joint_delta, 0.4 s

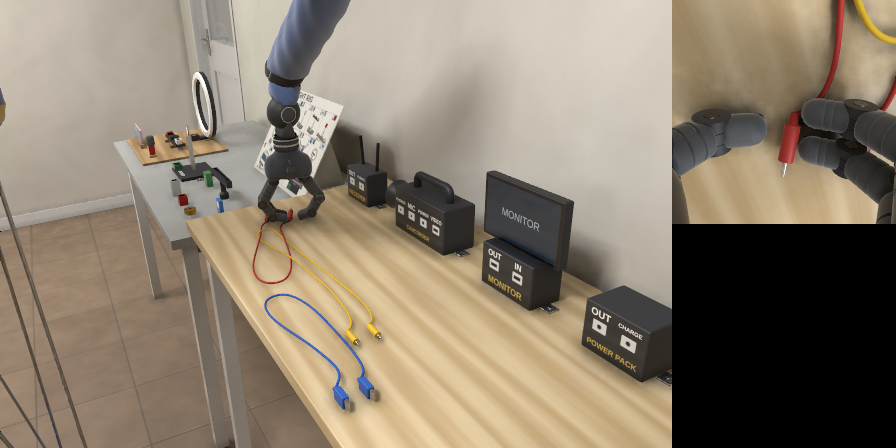R joints 80 36 -116 90 -58 -8 18, 744 -252 3, 0 0 -100, -58 82 0, 23, tips 0 -24 158, 15 21 158, -15 22 160. Torso joints 889. Base. Camera -352 -1015 558, 79 46 -40, 48 -87 -5

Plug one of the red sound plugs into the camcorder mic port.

R498500499499503497499492t500505500i500498502m500496500 B500500500
